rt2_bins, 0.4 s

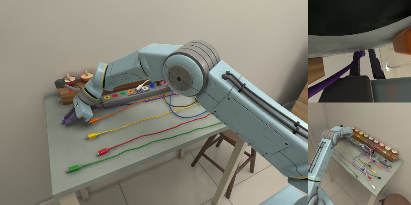R 662 446 806, 3 76 -65, -100 4 0, 20. Base. Camera 91 419 1244, 71 -38 -60, -45 -89 2

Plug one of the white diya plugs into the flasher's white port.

0 128 127 132 128 128 128 192 128 128 128
